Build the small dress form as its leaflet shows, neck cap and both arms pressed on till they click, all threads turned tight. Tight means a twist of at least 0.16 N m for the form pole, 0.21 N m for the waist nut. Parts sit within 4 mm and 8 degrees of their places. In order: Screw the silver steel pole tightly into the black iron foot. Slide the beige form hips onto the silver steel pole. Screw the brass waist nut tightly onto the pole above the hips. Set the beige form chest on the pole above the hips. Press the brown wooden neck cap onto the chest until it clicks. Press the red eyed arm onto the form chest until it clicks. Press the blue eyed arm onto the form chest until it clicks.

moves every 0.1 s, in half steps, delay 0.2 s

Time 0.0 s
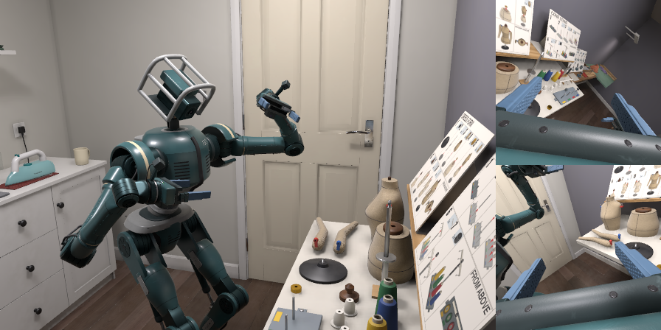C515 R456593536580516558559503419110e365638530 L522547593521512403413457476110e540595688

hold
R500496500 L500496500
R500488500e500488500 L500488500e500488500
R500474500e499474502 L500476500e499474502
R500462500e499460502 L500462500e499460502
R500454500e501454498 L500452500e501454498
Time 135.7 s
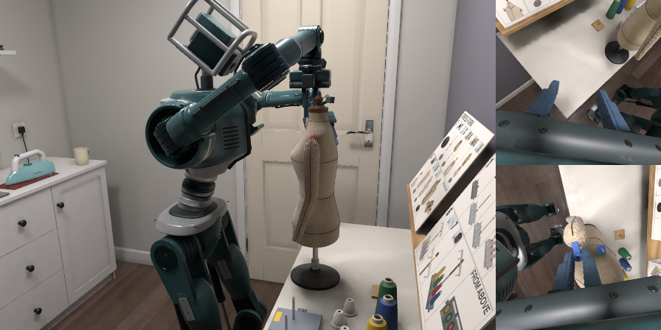C515 R538544547504600504595498469014e504507481 L565581615520577439405499468060e496549696

R514500492
R521504486
R528504481
R530506478501502503500
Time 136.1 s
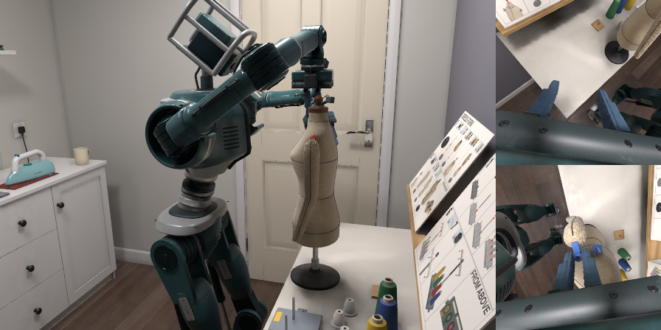C515 R540544546503600505595498469014e503507480 L565581615520577439405499468060e496549696

R527508480
R519512485
R511514492
R504518497
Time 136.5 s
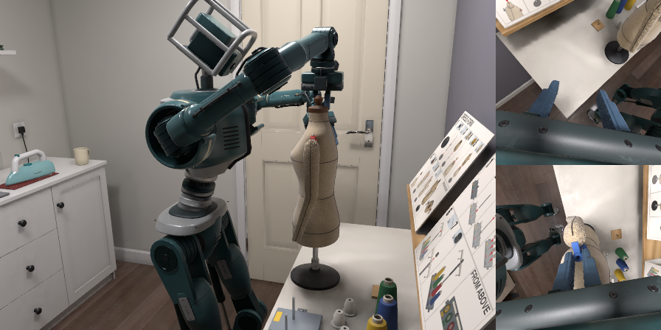C515 R546545542502600505595500468014e504509479 L565581615520577439405499468060e496549696

R500516500
R500512500
hold
hold
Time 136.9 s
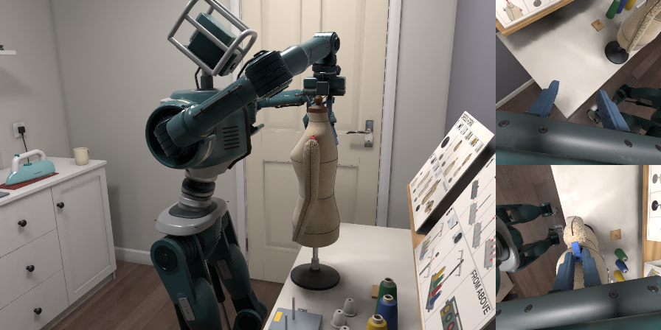C515 R547549541502600505595500468014e505511478 L565581615520577439405499468060e496549696

R500500500
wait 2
R500504500
R500510500
R500516500
R498518499
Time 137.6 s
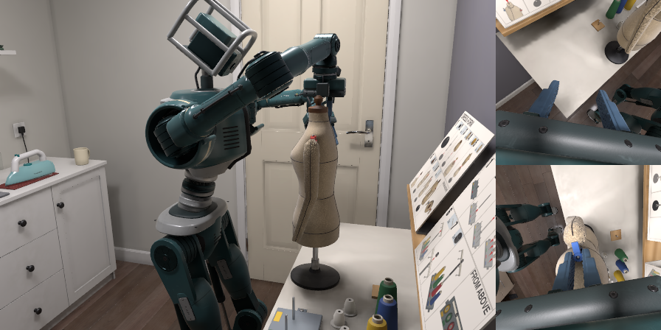C515 R547550541502600505595500468014e505512478 L565581615520577439405499468060e496549696

R498520499
R499524497
R499524497
hold
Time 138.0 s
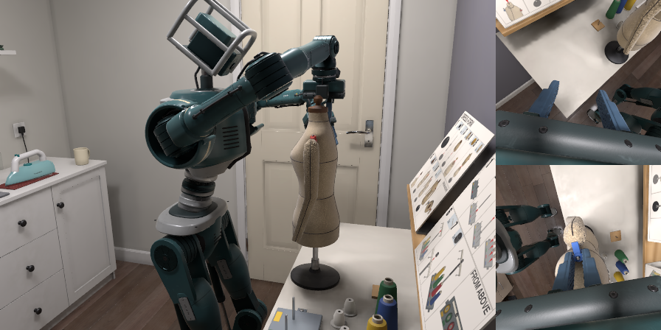C515 R547551542503600506595499468014e505512477 L565581615520577439405499468060e496549696

hold
R499518497
R499512497
R499506497
R499502497499500502522
R498500499
hold
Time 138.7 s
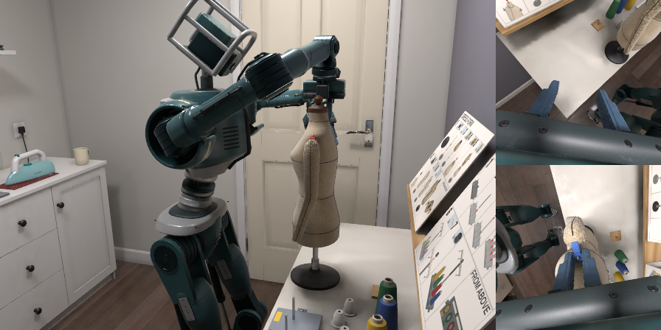C515 R547551541503600506595499468014e505512477 L565581615520577439405499468060e496549696

R500500500
hold
hold
hold
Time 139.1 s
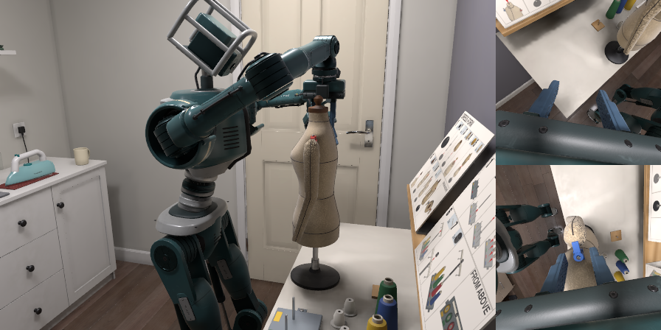C515 R547551541503600506595499468036e505512477 L565581615520577439405499468060e496549696

L500500500
R500498500
R500490500
R496476498
R484454496499502497500
R469436494498506495514
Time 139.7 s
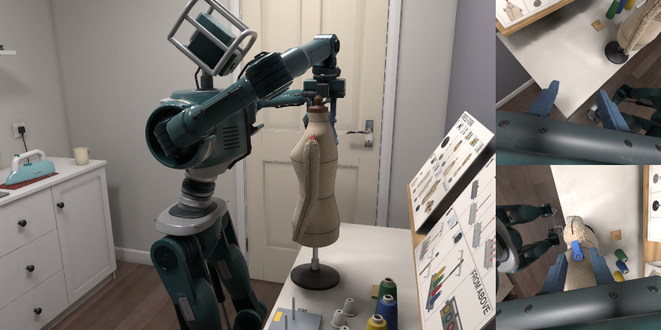C515 R547549541502600506595500468036e505512478 L565581615520577439405499468060e496549696

R444428486500512491500
R423432474500518487500e434456462
R412444452501522485500
R407458433501522485500
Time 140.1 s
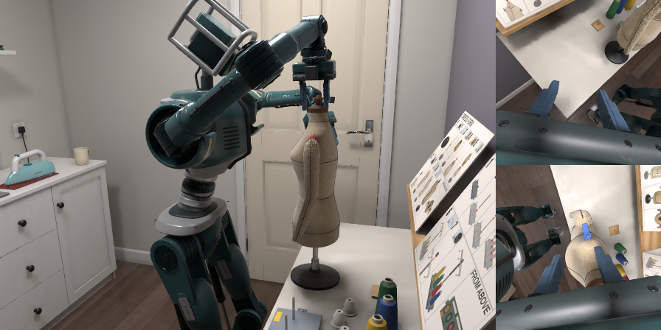C515 R538536539508600505592495462050e500506476 L565581615520577439405499468060e496549696

R410474415501522485500
R417484405501522485500
R424490404503522486500e394528422
R433492414503518486500
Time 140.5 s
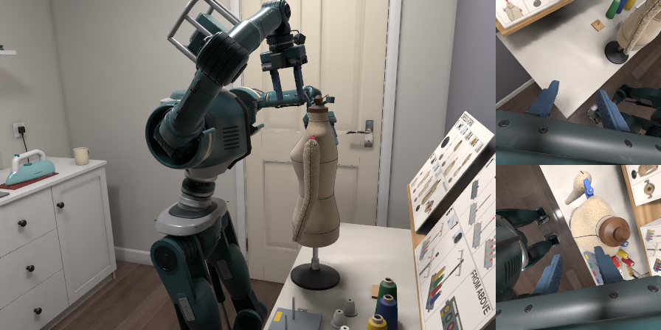C515 R520528524521598504584484448050e482502461 L565581615520577439405499468060e496549696

R450494437503514490500
R469496460501508494500
R487498482
hold
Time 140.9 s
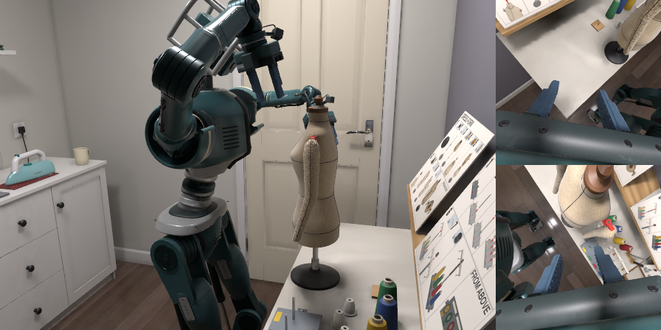C515 R507527508531595504575479437050e462509448 L565581614520577439405499468060e496549696

hold
hold
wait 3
R500500500500502500500
hold
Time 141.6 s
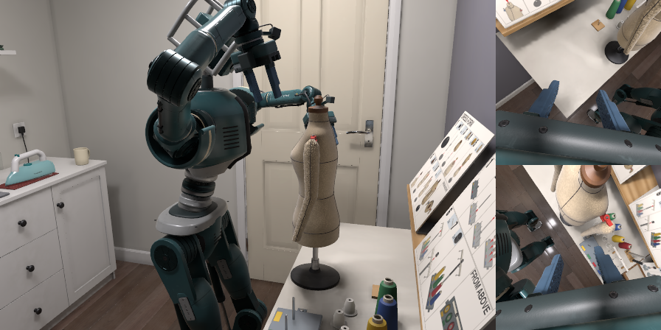C515 R506527507531595503575478437050e460510446 L565581615520577439405499468060e496549696

hold
hold
hold
hold
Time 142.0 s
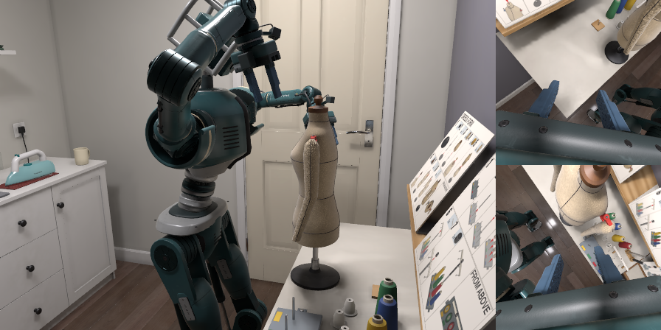C515 R506527507531595503574478437050e460510446 L565581615520577439405499468060e496549696

hold
hold
hold
hold
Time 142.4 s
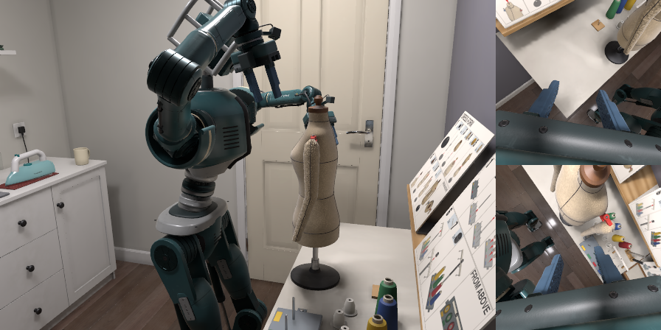C515 R506527507531595503574478437050e460510446 L565581615520577439405499468060e496549696

done
